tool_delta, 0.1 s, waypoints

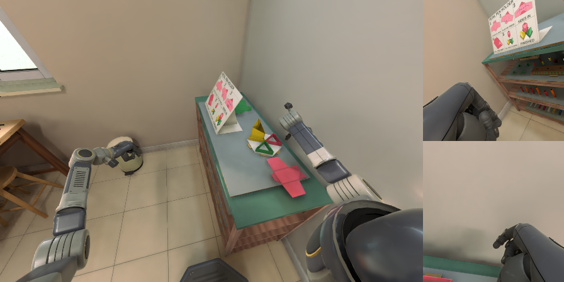R 446 522 556, 8 93 37, 100 -8 -2, 48, tips 16 3 124, 15 88 125, 6 44 74, -10 41 66, -22 39 59. L -386 583 489, 21 94 27, -35 33 -88, 0, tips 21 -44 80, 17 -48 124, 6 -43 75, -10 -40 66, -22 -39 59. Base. Camera 674, 0 70 72, 100 0 0

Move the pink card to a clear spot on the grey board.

R474504504510494478478t500515500i500485500m500500500r500500500l500500500 L500500500501500500500t500500500i500500500m500500500r500500500l500500500 B500500500
